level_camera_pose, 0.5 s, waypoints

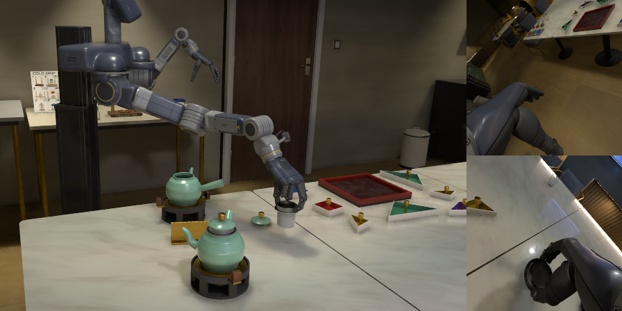R 176 496 1255, 0 100 0, 73 0 -68, 53, tips 15 10 124, 24 76 125, 6 79 125, -9 40 61, -21 39 55. L -129 271 2270, 0 100 0, -100 0 3, 96, tips 15 12 123, 21 -106 124, 4 -106 125, -13 -107 122, -28 -104 102. Base. Camera 606, 1 27 96, 100 -3 0
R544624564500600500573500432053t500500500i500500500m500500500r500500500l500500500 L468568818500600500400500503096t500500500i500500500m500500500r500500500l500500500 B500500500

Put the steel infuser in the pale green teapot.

R520602574500600500554500416038t501521498i499489498m500488497r500500497l500501497
